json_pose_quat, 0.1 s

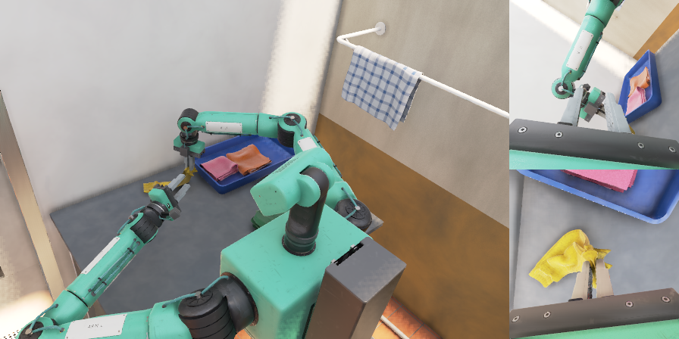R 735 -155 125, 0 0 -100, -89 -45 0, 7. L 540 1 252, 35 -93 16, -26 -26 -93, 32. Base. Camera -314 552 1100, 55 -57 -61, -66 -74 9
{"right": {"position": [0.735, -0.155, 0.125], "rotation": [0.000, 0.851, -0.526, 0.003], "gripper": 0.007}, "left": {"position": [0.540, 0.001, 0.252], "rotation": [0.005, -0.223, 0.610, -0.761], "gripper": 0.032}, "base": [0.000, 0.000, 0.000]}

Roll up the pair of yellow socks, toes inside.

{"right": {"position": [0.728, -0.149, 0.149], "rotation": [0.001, 0.851, -0.526, 0.002], "gripper": 0.006}, "left": {"position": [0.539, 0.001, 0.252], "rotation": [-0.158, -0.347, 0.547, -0.746]}}
